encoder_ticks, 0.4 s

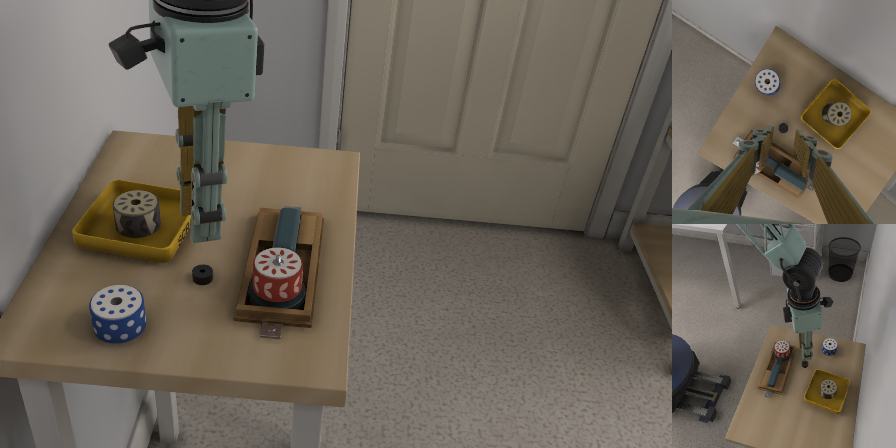R joints 4 56 84 1 37 -29, 943 -59 106, 4 0 -100, 42 -91 1, 42. Torso joints 164. Camera 786 623 609, 0 -80 -60, -100 -5 7
2091,2687,3003,2054,2475,1719,42,164

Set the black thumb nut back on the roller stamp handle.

2090,2714,2973,2051,2504,1671,42,164
